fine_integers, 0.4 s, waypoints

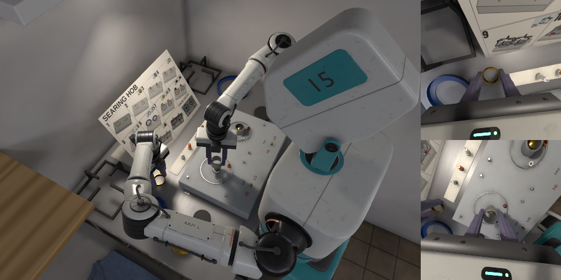R 375 -8 118, 0 -1 -100, -86 -51 0, 39. L 545 139 12, 0 0 -100, 7 -100 0, 47. Base. Camera 53 452 1032, 35 -46 -81, -80 -60 -1
37510,-843,11796,27247,-15517,52,3881,54514,13864,1212,31396,1110,22,4722,0,0,0

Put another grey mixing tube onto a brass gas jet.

37523,-711,11253,27299,-15526,84,2908,54451,13919,998,31378,1138,-10,3747,-14,-1,0
